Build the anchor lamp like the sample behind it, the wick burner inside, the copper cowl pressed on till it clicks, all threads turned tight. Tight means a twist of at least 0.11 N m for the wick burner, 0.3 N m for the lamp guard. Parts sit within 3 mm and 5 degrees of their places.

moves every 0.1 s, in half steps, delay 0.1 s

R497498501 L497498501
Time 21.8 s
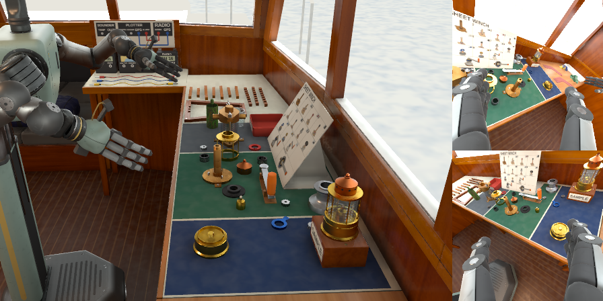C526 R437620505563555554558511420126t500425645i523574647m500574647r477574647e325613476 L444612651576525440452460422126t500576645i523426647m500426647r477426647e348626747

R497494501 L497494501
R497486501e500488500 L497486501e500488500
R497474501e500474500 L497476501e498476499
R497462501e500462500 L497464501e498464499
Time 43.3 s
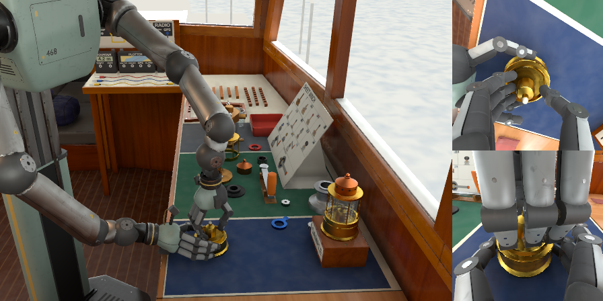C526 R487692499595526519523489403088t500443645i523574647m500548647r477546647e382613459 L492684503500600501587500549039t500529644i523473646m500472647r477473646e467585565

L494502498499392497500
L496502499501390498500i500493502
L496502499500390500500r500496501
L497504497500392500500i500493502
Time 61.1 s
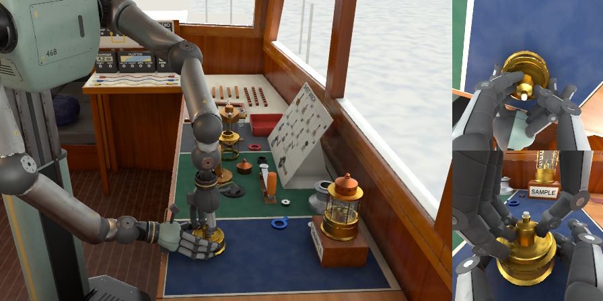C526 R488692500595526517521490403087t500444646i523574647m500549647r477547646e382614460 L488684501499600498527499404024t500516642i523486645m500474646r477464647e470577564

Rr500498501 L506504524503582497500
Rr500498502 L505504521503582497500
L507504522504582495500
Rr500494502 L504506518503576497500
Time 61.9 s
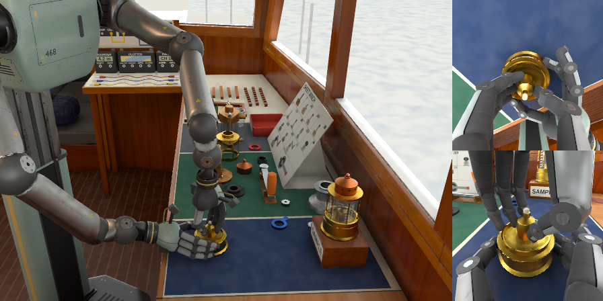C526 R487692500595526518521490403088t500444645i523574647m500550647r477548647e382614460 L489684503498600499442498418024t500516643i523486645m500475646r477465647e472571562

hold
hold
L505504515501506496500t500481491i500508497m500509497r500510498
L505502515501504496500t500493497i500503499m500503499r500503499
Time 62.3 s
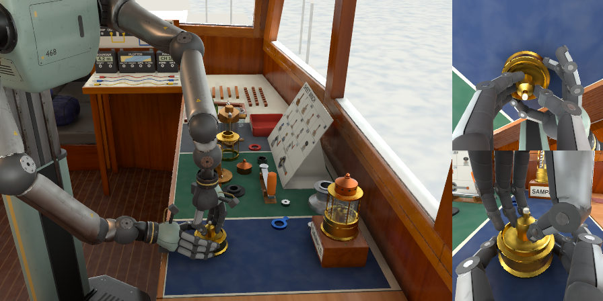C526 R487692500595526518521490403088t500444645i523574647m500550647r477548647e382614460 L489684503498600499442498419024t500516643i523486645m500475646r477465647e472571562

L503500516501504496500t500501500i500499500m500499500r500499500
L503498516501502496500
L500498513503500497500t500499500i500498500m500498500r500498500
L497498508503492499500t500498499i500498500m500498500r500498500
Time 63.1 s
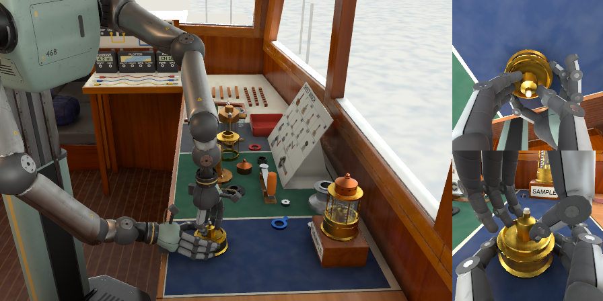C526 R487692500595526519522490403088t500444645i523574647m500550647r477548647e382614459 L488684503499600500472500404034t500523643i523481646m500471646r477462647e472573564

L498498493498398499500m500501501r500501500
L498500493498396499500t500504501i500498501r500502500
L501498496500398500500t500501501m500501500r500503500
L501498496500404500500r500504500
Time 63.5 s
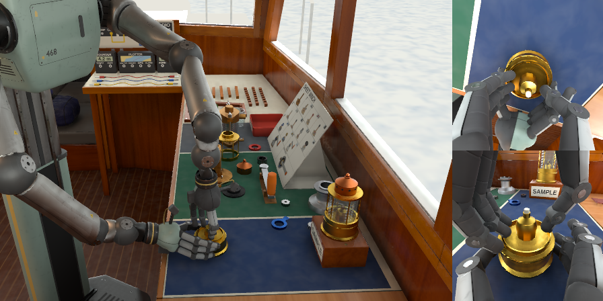C526 R487692500595526520523490403088t500444645i523574647m500550647r477548647e382613459 L489684502500600500547499412042t500531644i523471646m500470647r477461647e470578564

L501498498500440500500
Lr500504500
hold
L497500501r500503500
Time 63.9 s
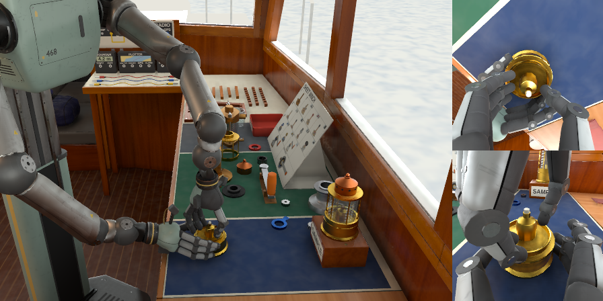C526 R487692500595526520523490403088t500444645i523574647m500550647r477548647e382613459 L489684501500600500582500442042t500531645i523471647m500471647r477465647e469580563

Lt500498500i500502500m500502500
L499498502500502500500t500495500i500506500m500506500r500504500
L499496502500504500500t500492500i500509500m500509500r500507500
L500496500500506500500t500489500i500511500m500511500r500510500
L499496502500506500500t500495500i500505500m500505500r500512500
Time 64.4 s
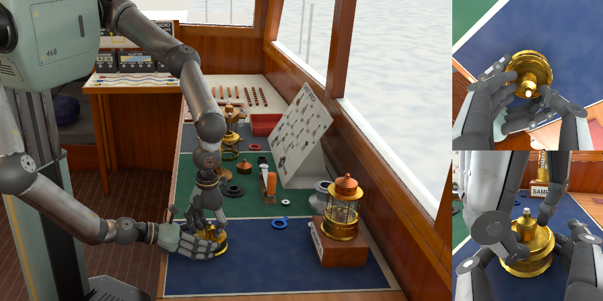C526 R487692500595526520523490403088t500444645i523574647m500550647r477548647e382613459 L489684501500600500581500441034t500527645i523475647m500475647r477470647e469580563

L499498502500506500500t500495500i500505500m500505500r500510500
L499498502t500500499m500500499r500505500
L499498502500504500500t500495498i500503499m500504498r500502499
L499498502500510500500t500485494i500507497m500510496r500506497
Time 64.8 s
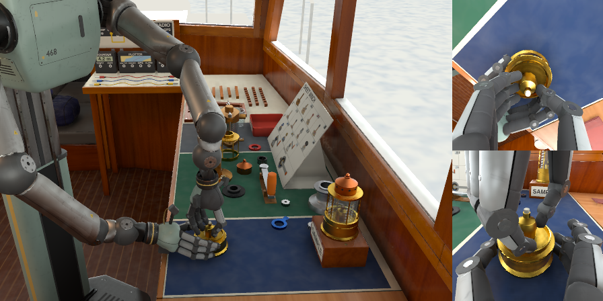C526 R487692500595526520523490403088t500445645i523574647m500550647r477548647e382613459 L489683501500600500578500438025t500522645i523482647m500479647r477481647e469580563

L497498503500534500500t500476490i500512495m500515495r500510496
L496498505500558500500t500478491
L495498507500568500500t500484494i500508497m500513496r500503499
L497498508500570500500t500484493i500509497m500514496r500501500
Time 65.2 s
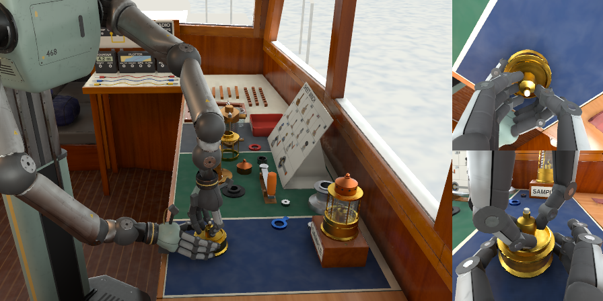C526 R487692500595526520523490403088t500444645i523574647m500550647r477548647e382613459 L489684501500600500561500421021t500518644i523484646m500479647r477489643e469578563

L497498508500570500500t500483493
L499498508500566500500t500485494i500508497r500499500
L500498506500540500500
Lt500484494i500509497
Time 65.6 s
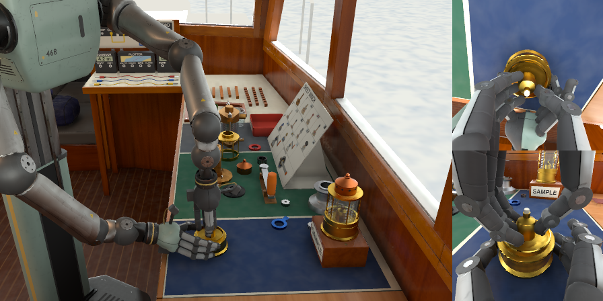C526 R487692500595526520523490403088t500445645i523574647m500550647r477548647e382613459 L489683502500600500513500401021t500518644i523484646m500479647r477490643e471575563

Lt500485494i500508497
hold
L501498504500508500500t500486494m500513496
L502500507500546500500
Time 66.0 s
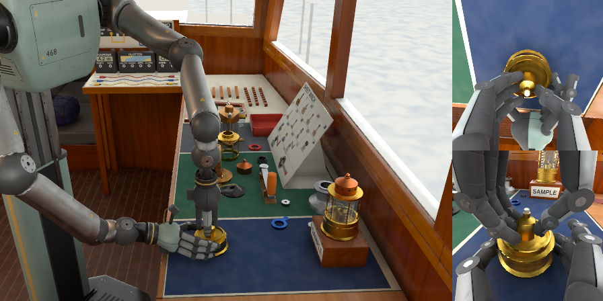C526 R487692500595526520523490403088t500445645i523574647m500550647r477548647e382613459 L489683502500600500507500400021t500519644i523484646m500479647r477489643e471575563

L503500510500584500500
L503500510500602500500
L506500508500608500500i500507498r500500501
L507500509500610500500t500485494
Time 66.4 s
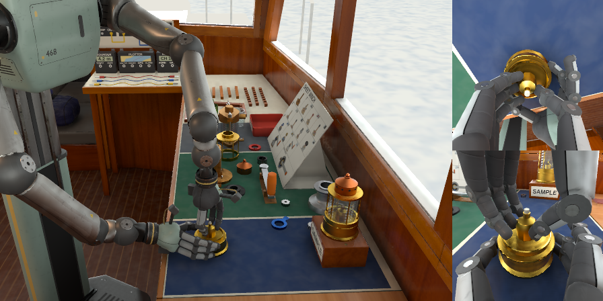C526 R487692500595526520523490403088t500445645i523574647m500550647r477548647e382614459 L489683503499600500456500410021t500519644i523484646m500480647r477489643e472571562

L508500507500600500500
L507500505500564500500
hold
Lt500486495r500499500
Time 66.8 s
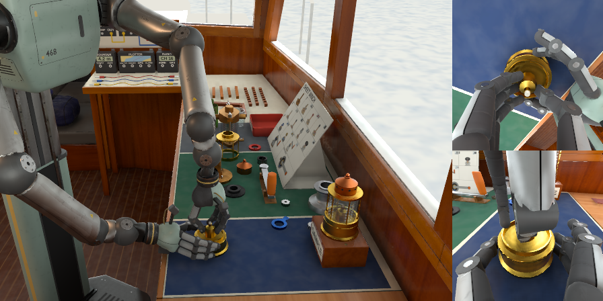C526 R487692499595526520523490403088t500445645i523574647m500550647r477548647e382614459 L489683504499600500409499458021t500519644i523484646m500480647r477489644e472566561

hold
Lt500490497i500505499m500509498
Lt500496499i500502500m500503500r500501500
L501500503498488499500t500500499i500499500m500499500r500501500
L499500502498448499500r500499500
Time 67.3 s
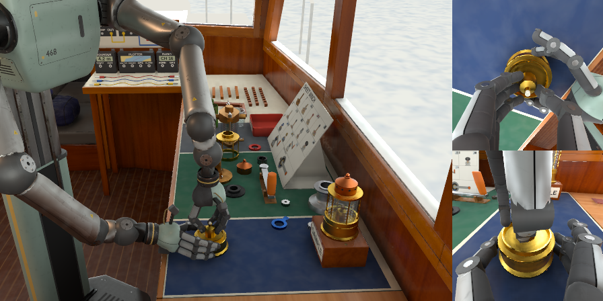C526 R487692499595526520523490403088t500445645i523574647m500550647r477549647e382613459 L489683504499600500409499459023t500520645i523484646m500480647r477488644e472566561

L496500501501410498500t500500499i500498499m500499499
L496500499501394498500t500500499i500498500m500498500r500498500
L496500499498388499500t500502500i500496500m500496500r500496500
L497500497498386499500t500506500i500492500m500493500r500490501
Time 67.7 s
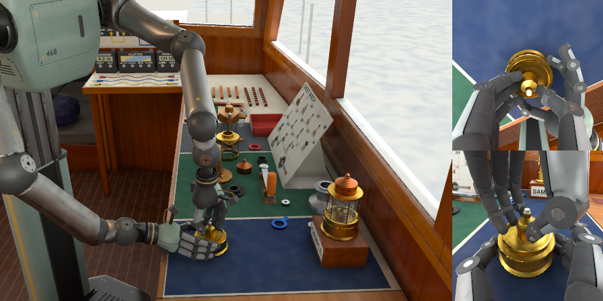C526 R487692499595526520523490403088t500445645i523574647m500551647r477549647e382613459 L489683503500600500452500412026t500523644i523483646m500478647r477487644e472570563

L497498497500388500500t500509501i500490501r500487502
L497498497500388500500t500509501r500489502
L498500495500390500500t500506501
L498500495500390500500t500501500r500496501
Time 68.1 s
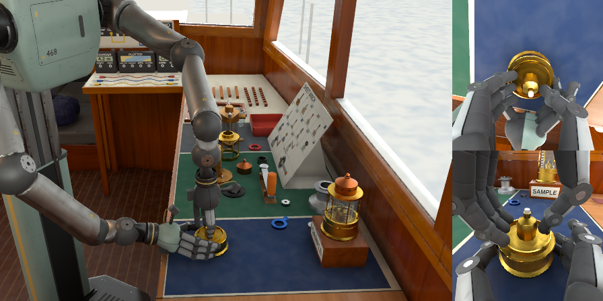C526 R487692499595526520523490403088t500445645i523574647m500551647r477549647e382613459 L489683503500600500534500406041t500531645i523473647m500472647r477475646e471576565

L498498495500392500500t500498500
L499498496501392498500
L503498497501390498500
L503498499500390500500
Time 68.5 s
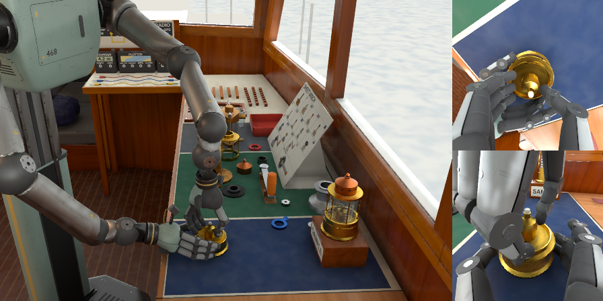C526 R487692499595526520523490403088t500445645i523574647m500551647r477549647e382613459 L489684501500600500592500461041t500530645i523473647m500472647r477473647e469581564

L504498499498390499500
L504498501498392499500
L505498504500390500500
L502498505500390500500
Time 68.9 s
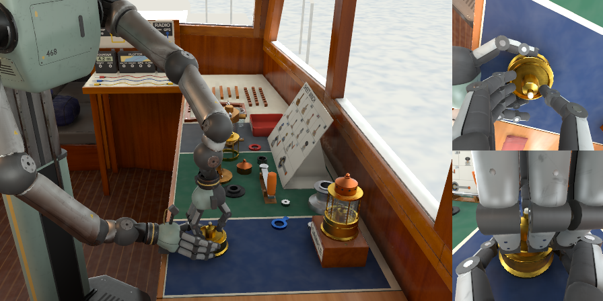C526 R487692499595526520523490403088t500445645i523574647m500551647r477549647e382613459 L491684501500600500591500542040t500530645i523473647m500472647r477472647e467585564

L502498505500390500500
L502498507500390500500
L502498507500392500500
L499500508501392498500
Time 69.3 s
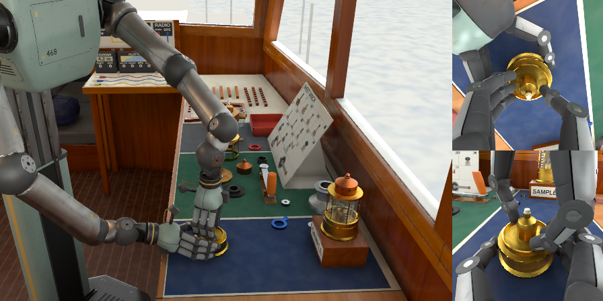C526 R487692499595526520523490403088t500445645i523574647m500551647r477549647e382613459 L491684502499600500530500595040t500530645i523473647m500472647r477472647e466588565

L499498508501390498500
L497498508500392500500
L495498507500398500500
L496498505500436500500
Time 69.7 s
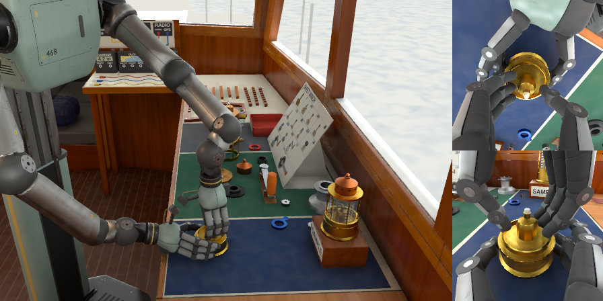C526 R487692499595526520523490403088t500445645i523574647m500551647r477549647e382613459 L492684504500600501451499587040t500530645i523473647m500472647r477472647e465592568

L497498503498476499500
hold
hold
L502498501500504500500t500498500i500502500m500502500r500502500
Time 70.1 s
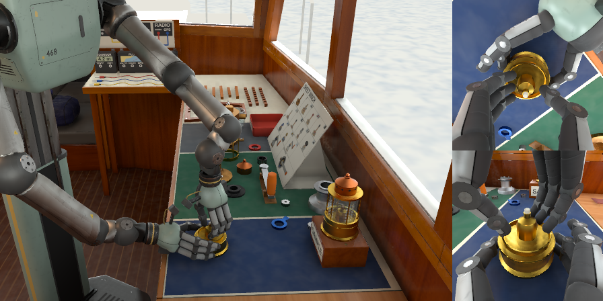C526 R487692499595526520523490403088t500445645i523574647m500551647r477549647e382613459 L491683504500600500435500576040t500530645i523473647m500472647r477472647e464594570

L504498501500506500500t500494500i500505500m500505500r500506500
L502498501500506500500t500491500i500509500m500509500r500509500
L502498501500506500500t500495500i500505500m500506500r500505500
L502498501500504500500t500494500i500505500m500505500r500506500
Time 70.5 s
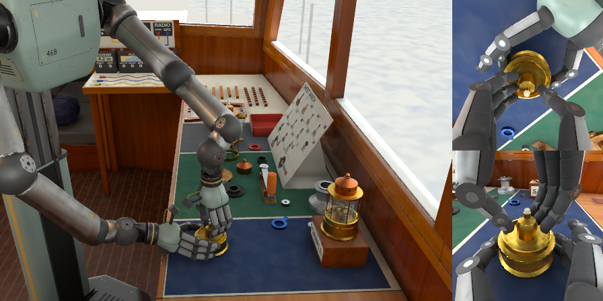C526 R487692499595526520523490403088t500445645i523574647m500551647r477549647e382613459 L492684504500600500438500578029t500524645i523478647m500477647r477478647e464594569

L499498502500504500500t500497499i500501499m500501499r500501499
L497498501500506500500t500488496i500506498m500506498r500506498
L499498502500512500500t500480491i500510496m500511496r500510496
L501498498500546500500t500487495i500506498m500508498r500506498
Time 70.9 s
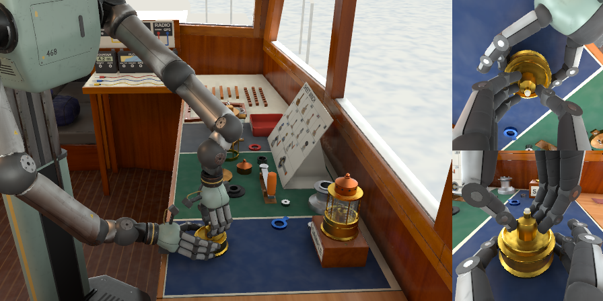C526 R487692499595526520523490403088t500445645i523574647m500551647r477549647e382613459 L492684504500600500441500581023t500520644i523482645m500479646r477483646e464593569

L499498496500582500500t500489496i500505499m500510497r500504499
L499498496500598500500t500487495i500506499m500512497r500502500
L498498495500602500500t500485494i500507498m500513496r500503499
L495498496500602500500t500483493i500509497m500514496r500504499
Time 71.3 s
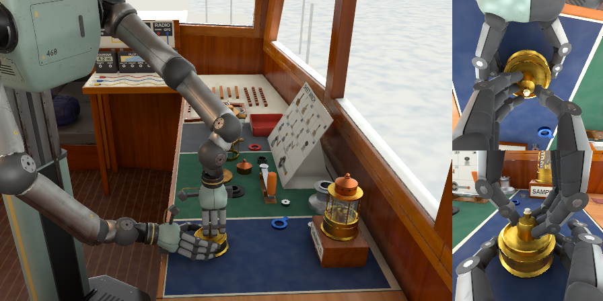C526 R487692499595526519523490403088t500445645i523574647m500551647r477549647e382613459 L493684503500600500498500600022t500518644i523483645m500479646r477489644e465590567

L494498498500604500500t500482492m500515495
L492498497500602500500t500481492i500511497m500516495r500504499
L492498499500602500500t500482493i500510497r500502500
L491498501502602501500t500484493m500515495
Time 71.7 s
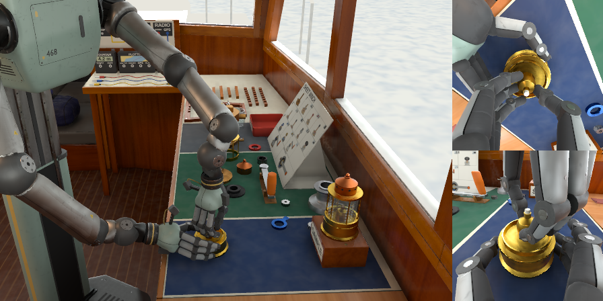C526 R487692499595526519523490403088t500445645i523574647m500551647r477549647e382613459 L493684501500600500568500573021t500517644i523484646m500479646r477493643e466587565

L490498503502602501500t500485494i500508497m500514496r500499501
L490500505500602500500t500487495i500507498m500513496r500497501
L489500507500604500500t500489496m500512497
L490500509502602501500t500490496i500506498r500497501e504480495
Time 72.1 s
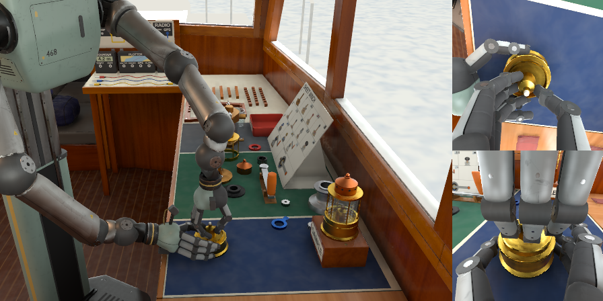C526 R487692499595526520523490403088t500445645i523574647m500551647r477549647e382613459 L491683500500600499600500505021t500518644i523484646m500479646r477492644e467584563

L492500512502594501500t500491497i500505499m500511498r500497501e506478496
L494500511501558498500m500510498e505490498
L497500509501522498500i500504499
Lt500490497i500503499m500508497
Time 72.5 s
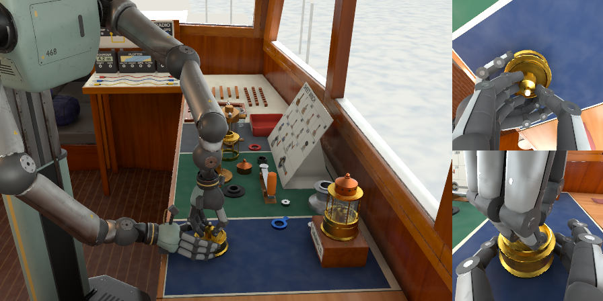C526 R487692499595526520523490403088t500445645i523574647m500551647r477549647e382613459 L490683500501600499588499452022t500519645i523485646m500480647r477489644e468580563

Lt500491497r500499500
L501500509502500501500t500492497i500502499m500507497r500498500
L499500510502508501500m500507498r500498501
L499500510502522501500
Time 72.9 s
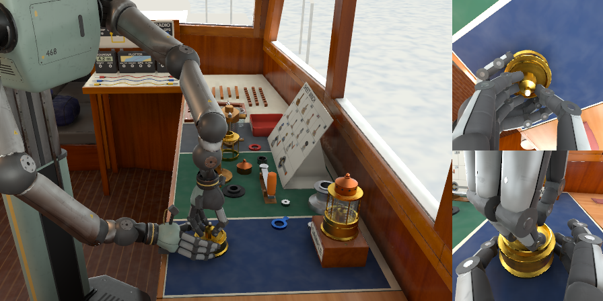C526 R487692499595526520523490403088t500445645i523574647m500551647r477549647e382613460 L490683500500600500586500449022t500520645i523484646m500480647r477488645e468580563

L498500512500542500500t500490497i500503499r500500501
L498502512500560500500m500508498r500501500
L497502514502568501500t500489496
L499500515503570499500r500501499
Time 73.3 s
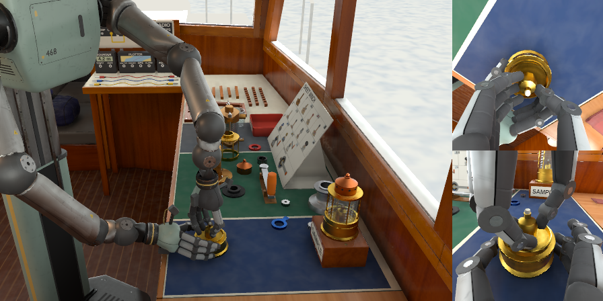C526 R487692499595526520523490403088t500445645i523574647m500551647r477549647e382613460 L489683501500600499563499422022t500520645i523485646m500480647r477487646e469579563

L500502513502570501500t500490497
L502502513502564501500
L502502513500538500500
L502502511500514500500
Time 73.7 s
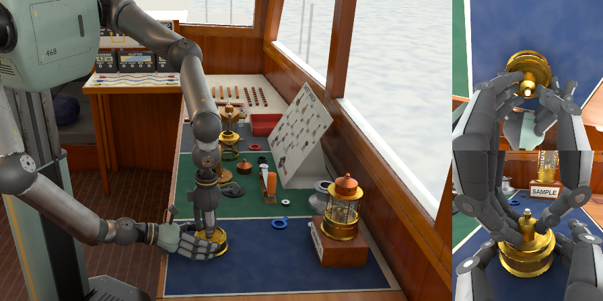C526 R487692499595526520523490403088t500445645i523574647m500551647r477549647e382613460 L489683501500600500519500402022t500520645i523485646m500480647r477488645e470576563

hold
Lt500491497i500502499m500507498r500499500
L503502510501504498500
L502502511501538498500
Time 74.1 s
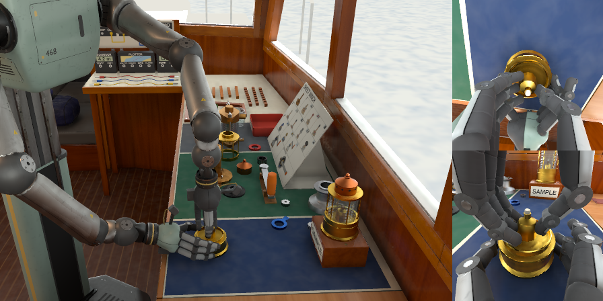C526 R487692499595526520523490403088t500445645i523574647m500551647r477549647e382613460 L489683501500600499515499401022t500520645i523485645m500480647r477488645e471575563

L504502514503574499500
L505502515503590499500t500489496i500503499r500501500
L505502515502594501500m500508497
L506502513502596501500
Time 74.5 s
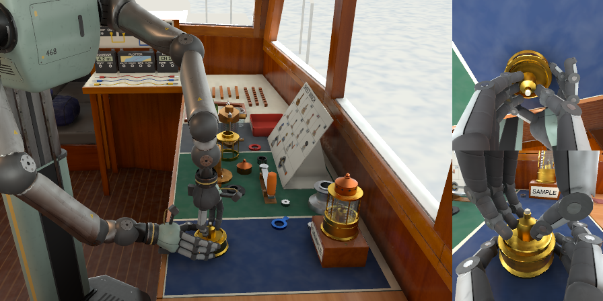C526 R487692499595526520523490403088t500445645i523574647m500551647r477549647e382613460 L489683503500600499461499408022t500520645i523485645m500480647r477487645e472572563

L508502513500594500500
L509502512500594500500
L509502512501588498500t500489496
L506502508501554498500t500488496
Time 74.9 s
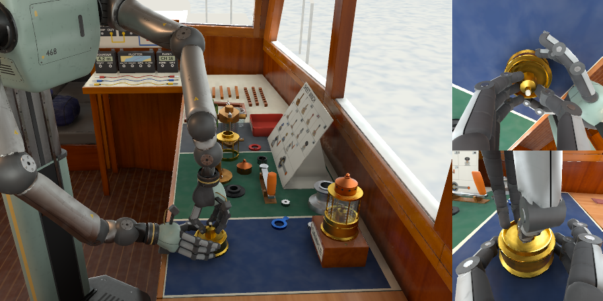C526 R488692499595526520523490403088t500445645i523574647m500551647r477549647e382613460 L490683504499600499410499456022t500520645i523485645m500481646r477488645e472567562

L504502508
L504502508503502499500i500504499
hold
hold
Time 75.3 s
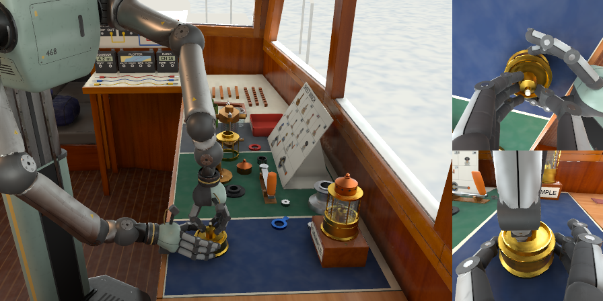C526 R488692499595526520523490403088t500445645i523574647m500551647r477549647e382613460 L490683504499600500404499472021t500520645i523485645m500480646r477488645e472565560

L502502507500496500500t500491497i500503499m500506498
L502502507500486500500t500497499i500501500m500502500
L500502506501446498500t500501500i500499500m500499500
L497502503501406498500r500499500
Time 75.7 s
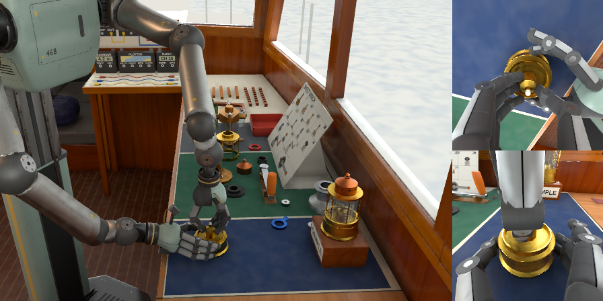C526 R488692499595526520523490403088t500445645i523574647m500551647r477549647e382613460 L490683504499600500407499464022t500520645i523485645m500480647r477488645e472565560

L496502501498386499500t500501500i500498500m500498500r500498500
L496502499499382497500m500498500
L499500497501384498500t500502500i500496500m500496500r500496500
L501500498500384500500t500506500i500492501m500493500r500490501
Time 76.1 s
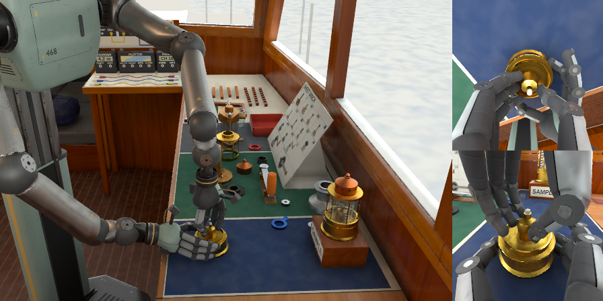C526 R488692499595526520523490403088t500446645i523574647m500551647r477549647e382613460 L489683503500600499463499407026t500523645i523483645m500479647r477487645e472571563

L501500498500382500500t500509500i500490501m500493500r500487502
L501500496500382500500t500509500m500496500
L499500496500384500500r500493501
L499498496501386498500t500501500i500497500
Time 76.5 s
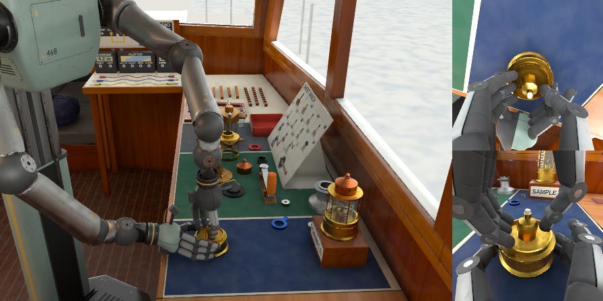C526 R488692499595526519523490403088t500446645i523574647m500551647r477549647e382613460 L490684502500600500548500412041t500531645i523474646m500472647r477475646e470577564

L503498497501388498500t500498500r500498500
L504498499500388500500
L502498501500384500500
L504498501498384499500
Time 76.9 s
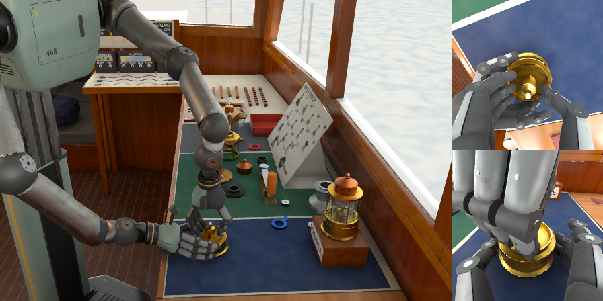C526 R487692499595526519523490403088t500446645i523574647m500551647r477549647e382613459 L491684501500600500598500479041t500531645i523472646m500472647r477473646e468581563

L504498501498386499500
L505498504500386500500
L502498505500388500500
L502498507500388500500
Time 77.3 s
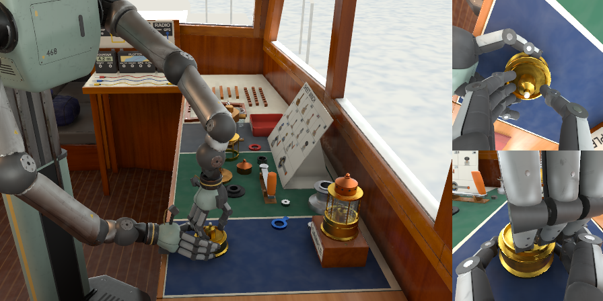C526 R487692499595526519523490403088t500446645i523574647m500551647r477549647e382613459 L492684501500600500579500561040t500530645i523472646m500472647r477472646e466585563

L502498507500386500500
L501498509500386500500
L499498508500388500500
L497498508501388498500
